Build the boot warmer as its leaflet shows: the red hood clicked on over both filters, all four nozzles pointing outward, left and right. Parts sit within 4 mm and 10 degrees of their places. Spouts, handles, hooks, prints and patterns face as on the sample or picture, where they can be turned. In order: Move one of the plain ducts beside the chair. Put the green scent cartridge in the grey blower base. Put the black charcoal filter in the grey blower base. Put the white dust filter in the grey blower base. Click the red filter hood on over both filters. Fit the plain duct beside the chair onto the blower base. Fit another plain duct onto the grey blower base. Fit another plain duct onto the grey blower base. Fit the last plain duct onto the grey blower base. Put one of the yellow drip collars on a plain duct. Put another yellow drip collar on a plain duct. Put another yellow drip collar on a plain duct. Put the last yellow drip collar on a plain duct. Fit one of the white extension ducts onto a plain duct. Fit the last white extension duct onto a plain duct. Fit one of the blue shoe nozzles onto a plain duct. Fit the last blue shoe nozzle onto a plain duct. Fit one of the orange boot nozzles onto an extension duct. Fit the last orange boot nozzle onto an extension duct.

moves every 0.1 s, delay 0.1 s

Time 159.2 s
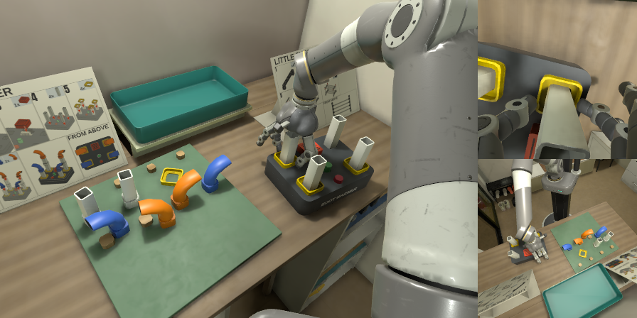C543 R549650421499600498434501575057t500458676i530596676m500538678r470595676e561527341

Rt500500499m500499500
Rt500498500m500501500
R500499500t500497500m500503500
R500493500t500496500m500504500
R500484500t500495500i500508496m500506500r500509496
R500474500t500496500i500517490m500505500r500519490
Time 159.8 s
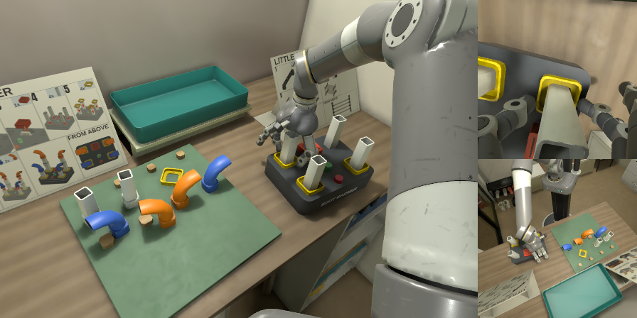C543 R549648421499600498434501575064t500454676i530596676m500541678r470595676e560526339

R500467499t500498500i500521487m500504500r500520489
R500459500i500519487r500515490
R498454500i500513490r500509493
R487455498499497500500i500508493
R473461496499493500500r500505495
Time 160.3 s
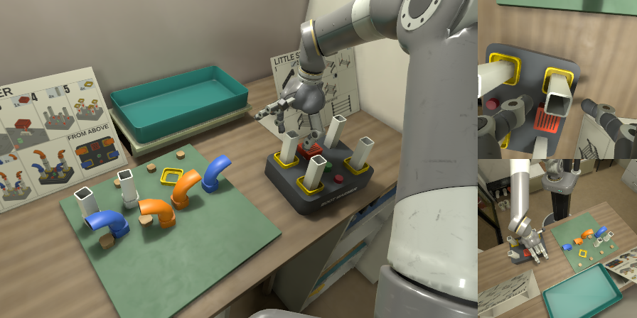C543 R548627421499600499434500575070t500452676i530621660m500546678r470616664e559517332

R459475495500489500500r500505496
R451488494500486500500r500505496
R449499494500484500500i500501499
R450505494500483500500r500505496e487503504
R451508494500482500500r500504496e488505506
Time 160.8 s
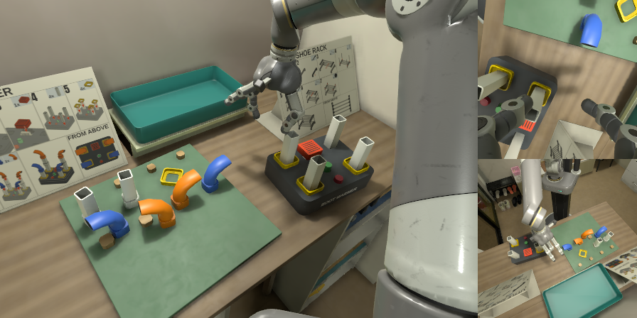C543 R521618417500600499415500553071t500452676i530624657m500546678r470622660e550515330

R453509494500482500500
R454510494501482500500r500503497
R454512494501482501500r500505496
R454513494500482501500r500503497
R453514494501482500500r500503497
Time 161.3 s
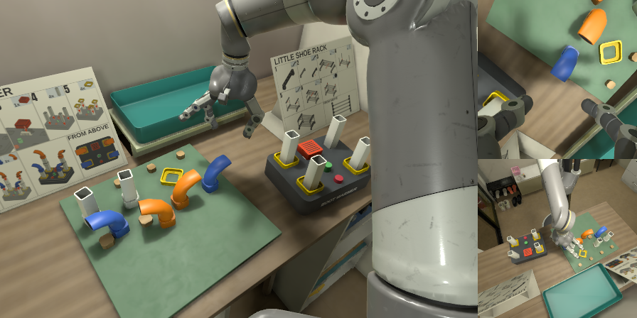C543 R498624413500600499403500524071t500452676i530625657m500546678r470623658e541519334

R452517494501483500500r500501499
R451519493501483500500
R454523494501485500500
R457527495500487501500
R464532496500491501500
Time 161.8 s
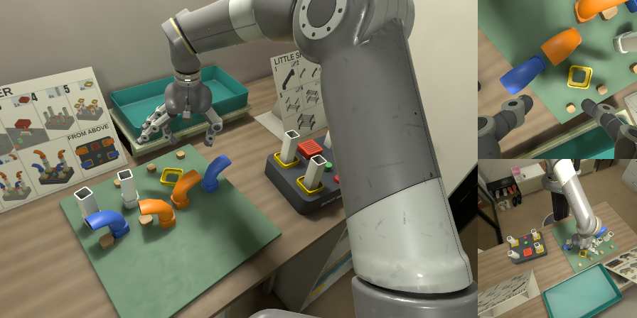C543 R472635409501600500400501492071t500452676i530625657m500546678r470625657e528529340

R473537496501494500500
R486536498501497500500
R496532499
R501525500
R501518500
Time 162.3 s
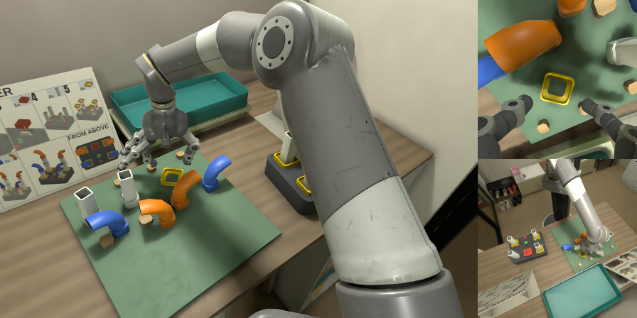C543 R462654407501600500401501484071t500452676i530625657m500546678r470625657e522539344

R500509500
hold
hold
hold
R500504500500499501500
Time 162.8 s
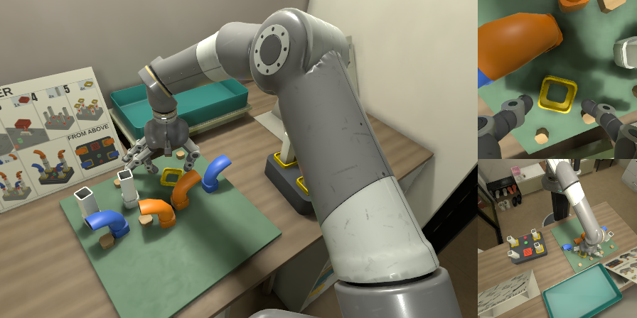C543 R462657407500600500401500485071t500452676i530625657m500546678r470625657e522540345

R501509500
R501512500
R500512500
R500510500
R500508500
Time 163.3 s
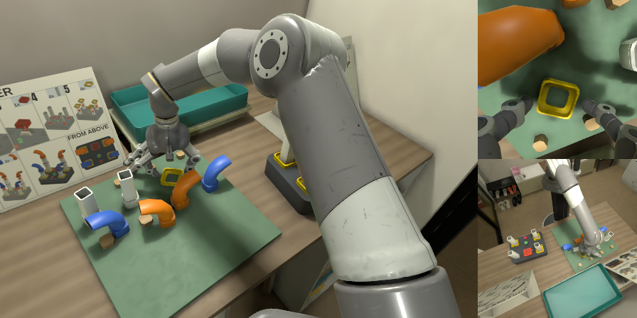C543 R462662407500600500401500484071t500452676i530625657m500546678r470625657e522543346

hold
hold
hold
hold
Rt500504500m500496500
Rt500505500m500490500
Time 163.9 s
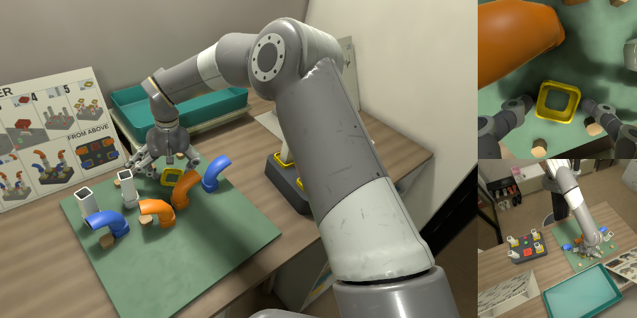C543 R462664407500600500401500484068t500453676i530625657m500544678r470625657e522544347

Rt500505500m500495500
Rt500505500m500495500
Rt500505500m500496500
Rt500501500m500499500
Rt500503499i500498502m500495499r500498502
Rt500505499i500494505m500490498r500493506
Ri500493506
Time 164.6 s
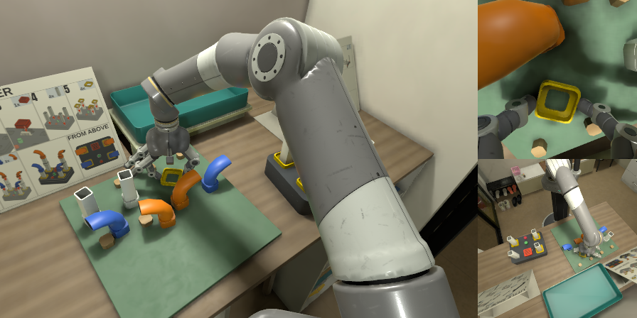C543 R462664407500600500401500484058t500457676i530624657m500539678r470624657e522544347

Rt500506499i500492506r500493506
Ri500492506r500492506
Ri500492506r500492506
Ri500492505r500492506
R500499500i500492505r500492505
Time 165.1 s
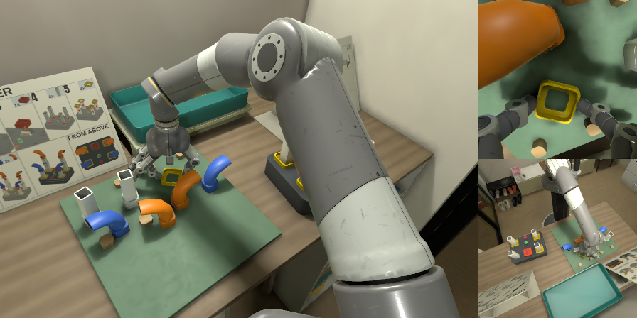C543 R462664407500600500401500484057t500458676i530611667m500538678r470611668e522544347

R500492500i500492505
R500484500i500492505r500497502
R500474500i500492504r500496502
R501467500i500492504
R506459501500501500500
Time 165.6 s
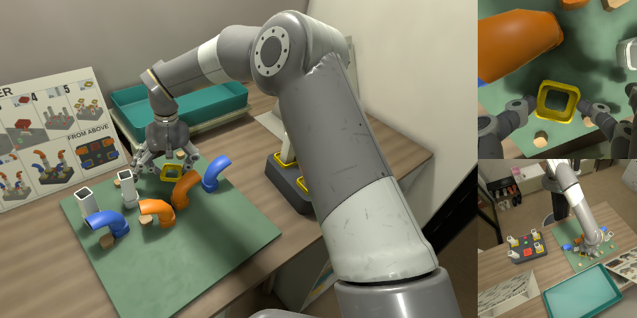C543 R462655407499600500401499484057t500458676i530600674m500538678r470604672e523538344

R514456503500502500500i500496502r500497501
R527459506499504500500r500496502
R538465509499507500500
R544471512500509500500r500496502
R547475512500509499500
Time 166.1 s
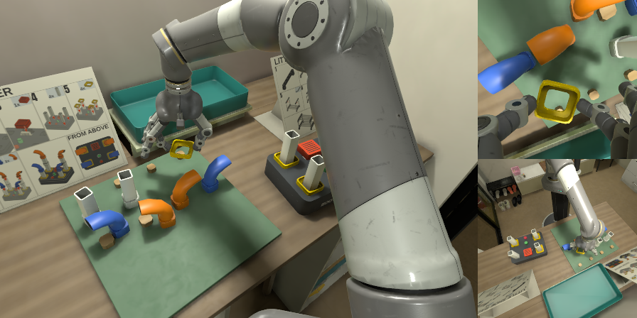C543 R475634411499600500400499492057t500458676i530595676m500538678r470598675e533525338

R549479512499510499500
R550481512499512500500
R551482513499513500500e524493495
R551483512500513500500r500498500
R551485513500513500500
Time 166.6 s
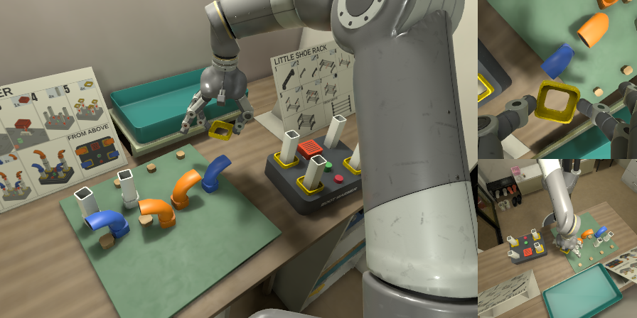C543 R503623419499600500401499514057t500458676i530595676m500538678r470596676e546520335

R550486512499513499500
R551486513499514499500
R552486513500514500500
R552487513500514500500
R552488512500514499500
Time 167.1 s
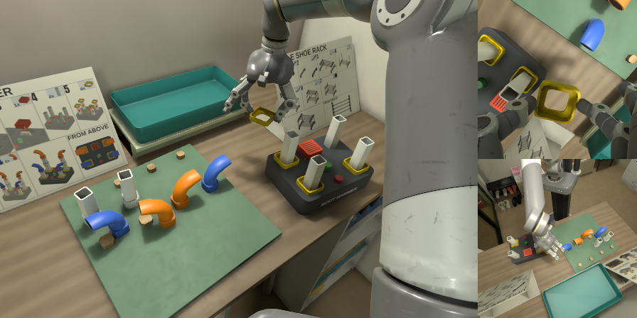C543 R531615427499600500408499539057t500458676i530595676m500538678r470594676e555520335

R552490513500514499500
R551490513500514500500
R552491513500513500500
R553492513500512499500
R552495513500511499500
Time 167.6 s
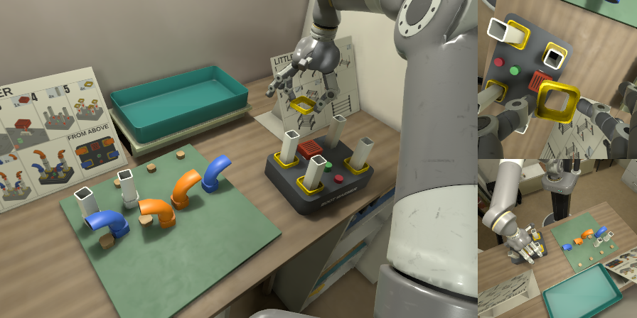C543 R560609435499600500421500562057t500458676i530595676m500538678r470594676e564525338

R552498513500511500500
R550506512500509500500
R545514511500507499500
R526523507500504499500
R510529503
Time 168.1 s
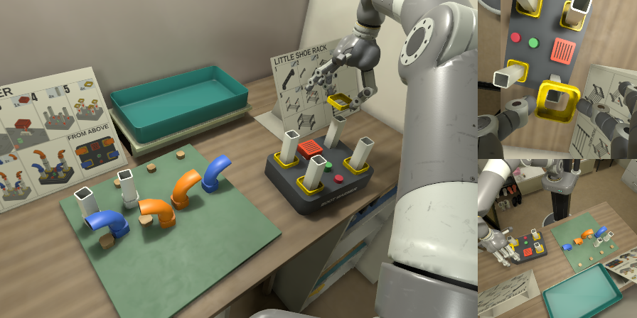C543 R586612442500600499433500574057t500458676i530595676m500538678r470594676e572538346

R501526500
R499519500501500500500
R500509500
R500502500
hold
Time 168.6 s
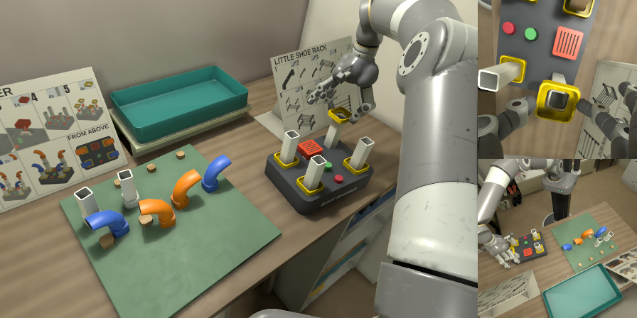C543 R587623443500600500433500575057t500458676i530595676m500538678r470594676e573539346

hold
R500500500
R501501501
R502503503
R501504503
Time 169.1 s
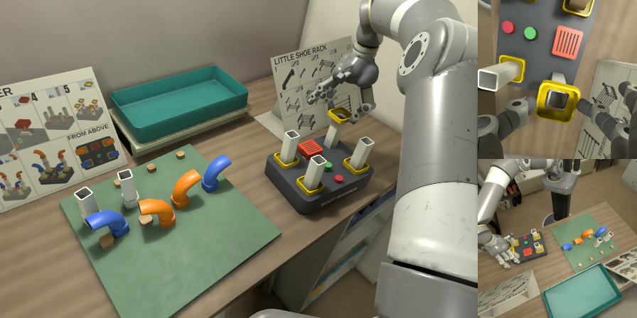C543 R587623443500600500433500575057t500458676i530595676m500538678r470594676e573540347

R500505502
R500505500
R500505500
R500505500
R500505500
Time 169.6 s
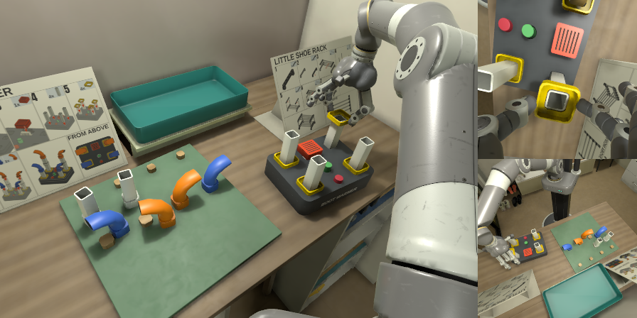C543 R587626444500600500433500575057t500458676i530595676m500538678r470594676e573542347

hold
hold
hold
R500505500
R500511500
R500516500
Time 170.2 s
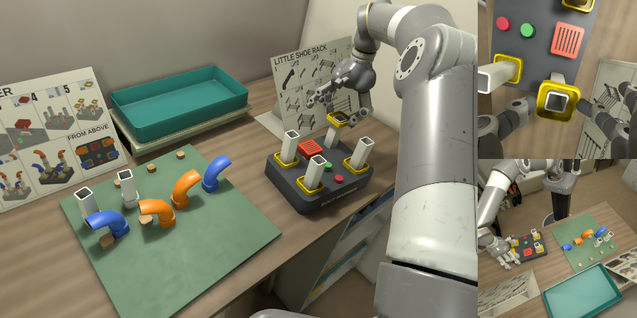C543 R587629444500600500433500575057t500458676i530595676m500538678r470594676e573543348

R500519500
R500523499
R500526500
R500525500
R500524500
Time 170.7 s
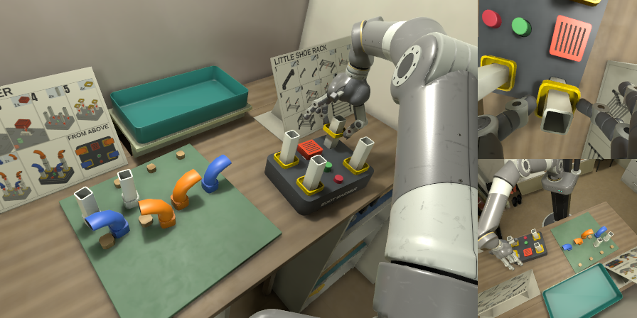C543 R587640444500600500433500575057t500458676i530595676m500538678r470594676e574547349

R500520500
R501516501
R501512500
R500509500
hold
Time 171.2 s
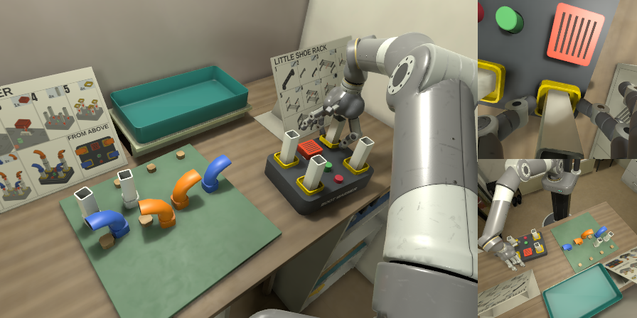C543 R587650444500600500433500575056t500458676i530595676m500537678r470594676e575550351

hold
hold
hold
hold
hold
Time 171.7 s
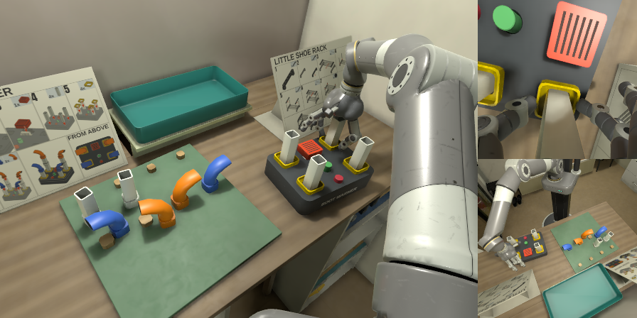C543 R587650444500600500433500575056t500458676i530595676m500537678r470594676e575550351

hold
hold
hold
R500501500
hold
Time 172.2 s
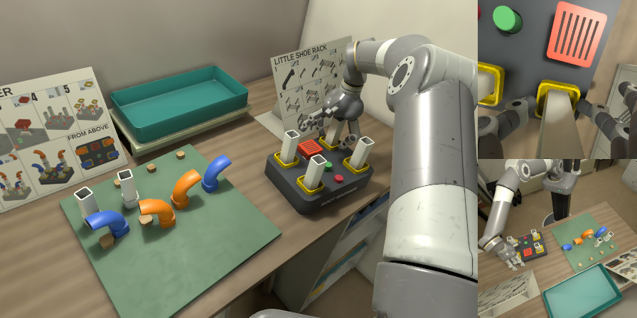C543 R587650444500600500433500575056t500458676i530595676m500537678r470594676e575550351

hold
hold
hold
hold
hold
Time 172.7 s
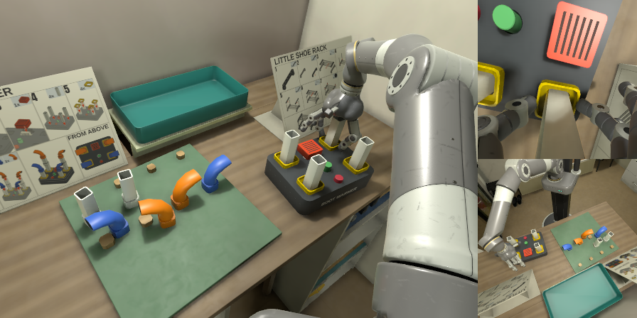C543 R587650444500600500433500575056t500458676i530595676m500537678r470594676e575550351

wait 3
Rt500505499m500494499
Rt500502500m500498500
Rt500499500m500501500
R500499500t500498500m500502500
R500492500t500496500m500503500
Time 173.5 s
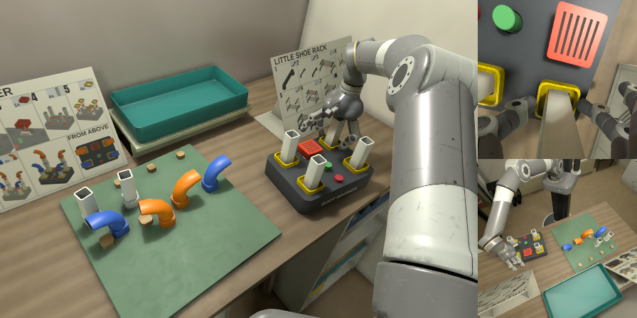C543 R587650444500600500433500575059t500457676i530595676m500539678r470594676e575550351

R500483500t500495500m500504500
R500474499i500514492m500506500r500514493
R500467499i500517491r500520489
R499458500t500499500i500517490e499486494
R495454498i500515490r500515490
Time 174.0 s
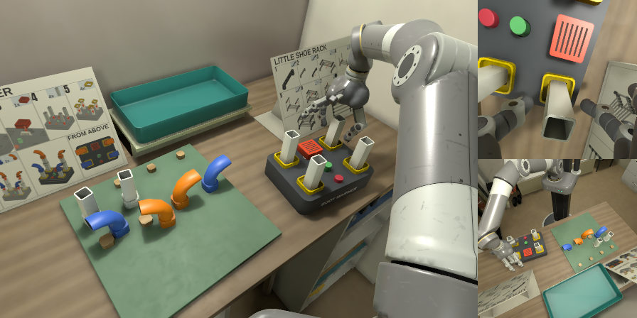C543 R587635444500600500433500574069t500452676i530610668m500545678r470611667e574543348

R481457493499501500500i500513490r500512491
R465466487499501500500i500510492r500510493
R455477484500501500500i500506495
R452485482500502500500r500502498
R451491482499502500500
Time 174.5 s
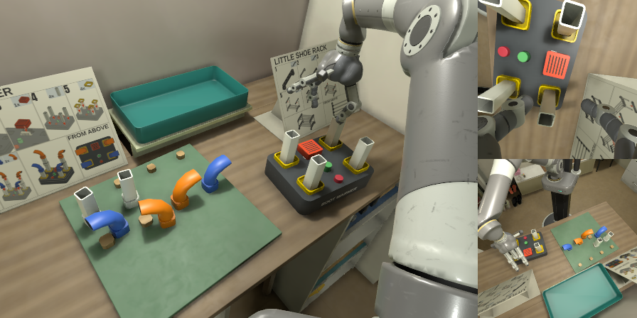C543 R566618435500600501435500576070t500452676i530625657m500545678r470623659e566527339

R449495482499502500500r500502498
R449498482499502500500r500504496
R449498481500502501500
R450500481500503501500
R450502481
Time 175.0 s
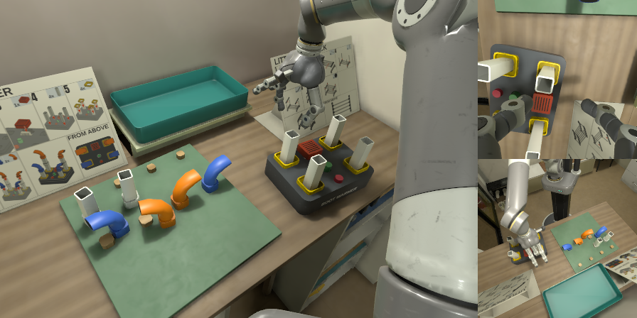C543 R541617425500600500439500579070t500452676i530625657m500545678r470622660e556517332

R449503482500502500500
R449503482499503500500r500505496
R450503482499503500500
R450504481500502500500r500503497
R449503481500502500500
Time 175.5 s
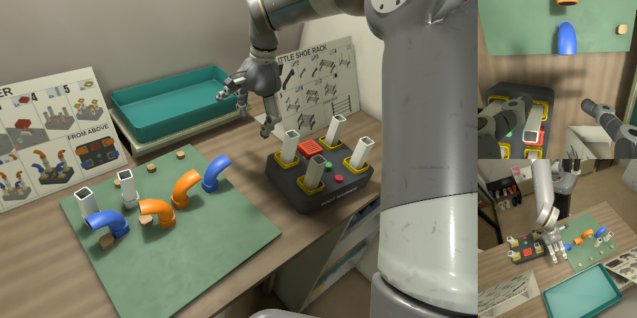C543 R513619414500600500443500582070t500452676i530625657m500545678r470625656e544513328

R449503481500503501500r500499500
R450504482500503501500
R450504482500502500500
R450504482500502500500r500501500
R450505482500502500500r500500501
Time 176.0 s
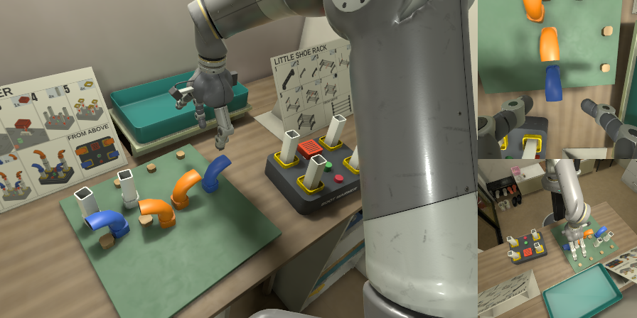C543 R485621403500600500447500585070t500452676i530625657m500545678r470625656e533513325

R450506482500502500500r500500501e481506501
R450506481500502501500
R450506481500502501500
R450508482500502500500
R452510483500502500500
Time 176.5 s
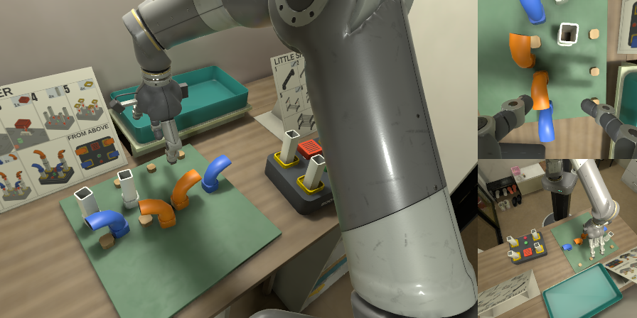C543 R458624391501600500451500587070t500452676i530625657m500545678r470623658e520517325

R456511484
R464512486500501501500
R471513489
R482513493
R490511497
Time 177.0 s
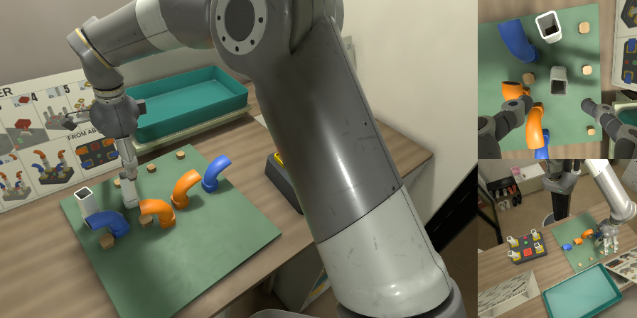C543 R439631384501600499452501588070t500452676i530625657m500545678r470623658e509523326

R497507499
hold
hold
R500499500
R500500500t500504500m500496500
R500504499t500512500m500488500
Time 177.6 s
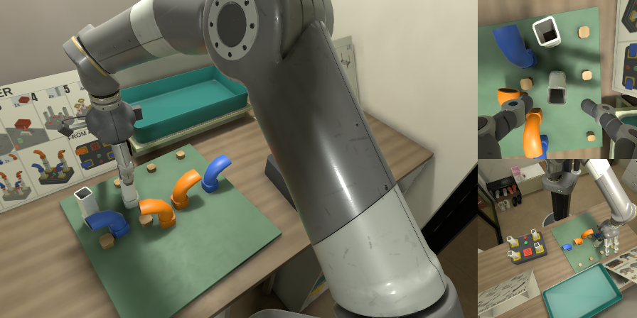C543 R438633384500600500452500588070t500452676i530625657m500545678r470623658e508524326

R500509499t500512500
R500513500t500501500m500499500
R500515500501500500500t500504499i500497503m500494499r500499500
R500516500t500501500i500500499m500499500r500501499
R500514500t500505499i500499501m500494499r500501499
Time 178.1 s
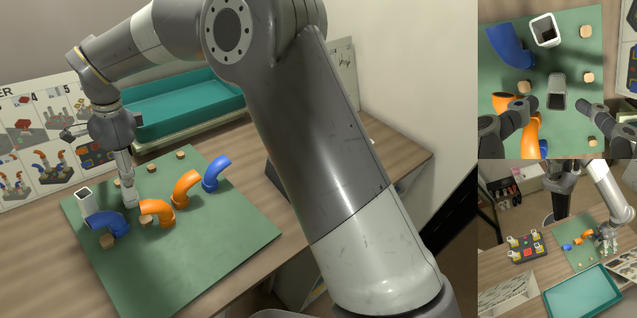C543 R438639384500600500452500588051t500461676i530624658m500535677r470621660e507527328

R501511500t500506499i500495504m500492499r500499501
R501508500t500500501i500503497m500500501r500504496
Rt500502500i500502498m500497500r500503497
Rt500501501i500506494m500502501r500504496
Ri500505496r500505496
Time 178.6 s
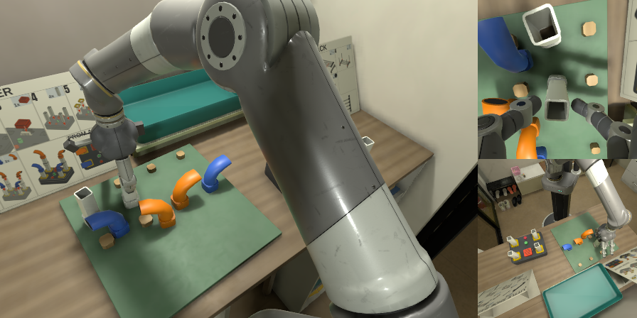C543 R438644384500600500452500588042t500465676i530620662m500530678r470620661e506528329

Ri500503497
Rt500504500i500505496m500496500r500504496
Rt500510500
Rt500505500m500495500
Rt500505500m500495500
